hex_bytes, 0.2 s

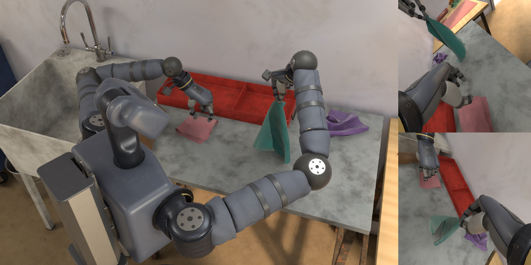R 208 855 1060, 0 100 -1, -28 1 96, 0, tips 16 40 123, 17 54 124, 6 45 63, -10 43 56, -22 42 51. L -49 999 1149, 0 100 0, -94 0 33, 24, tips 15 -19 124, 16 -74 125, 6 -44 74, -10 -40 66, -21 -39 60. Base. Camera 1141, -4 68 73, 100 6 0

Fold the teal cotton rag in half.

800800800800800800FFF800800800800800800800800800800800800800800800800800800800800800BFD800800800800800800800800800800800800800800800800800800
